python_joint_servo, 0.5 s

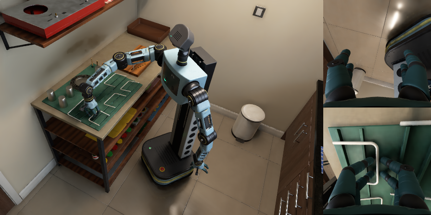R joints 81 20 -96 48 -83 78 -97, 591 -161 867, -8 11 -99, 56 -82 -14, 13, tips 19 -14 131, 19 15 131, -19 15 131, -19 -14 131. L joints -13 33 -75 43 -123 17 -21, -63 329 447, -31 -5 -95, 70 -68 -19, 112, tips 19 66 131, 19 -66 131, -19 -66 131, -19 66 131. Torso joints 712. Base. Camera 800 986 2128, -38 -58 -72, -88 46 10
right.servo_j([1.405, 0.348, -1.671, 0.838, -1.443, 1.366, -1.697])
right.gripper.move(0.013)
right.move_thumb(0.019, -0.014, 0.131)
right.move_index(0.019, 0.015, 0.131)
right.move_middle(-0.019, 0.015, 0.131)
right.move_ring(-0.019, -0.014, 0.131)
left.servo_j([-0.222, 0.574, -1.306, 0.754, -2.146, 0.295, -0.373])
left.gripper.move(0.112)
left.move_thumb(0.019, 0.066, 0.131)
left.move_index(0.019, -0.066, 0.131)
left.move_middle(-0.019, -0.066, 0.131)
left.move_ring(-0.019, 0.066, 0.131)
torso.move(0.712)
base.move(0.000, 0.000, 0.000)

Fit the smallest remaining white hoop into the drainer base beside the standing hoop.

right.servo_j([1.408, 0.350, -1.671, 0.842, -1.443, 1.367, -1.694])
right.gripper.move(0.000)
right.move_thumb(0.019, -0.007, 0.131)
right.move_index(0.019, 0.006, 0.131)
right.move_middle(-0.019, 0.005, 0.131)
right.move_ring(-0.019, -0.004, 0.131)
base.move(0.000, 0.000, 0.001)
